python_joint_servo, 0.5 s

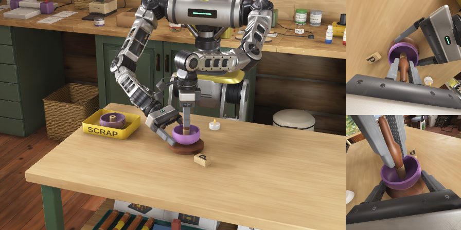R joints 43 14 -51 67 -94 38 -53, 572 53 36, 36 82 -43, 92 -40 0, 92. L joints 70 2 -52 48 -130 101 143, 578 70 97, 0 0 -100, -95 -32 0, 25. Torso joints 436. Camera 2099 496 815, -87 -27 -40, -30 96 0
right.servo_j([0.748, 0.249, -0.887, 1.173, -1.641, 0.664, -0.926])
right.gripper.move(0.092)
left.servo_j([1.225, 0.041, -0.900, 0.837, -2.278, 1.771, 2.502])
left.gripper.move(0.025)
torso.move(0.436)

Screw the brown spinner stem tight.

right.servo_j([0.750, 0.246, -0.900, 1.158, -1.655, 0.670, -0.919])
left.servo_j([1.259, 0.066, -0.997, 0.838, -2.176, 1.737, 1.467])
left.gripper.move(0.000)
torso.move(0.435)
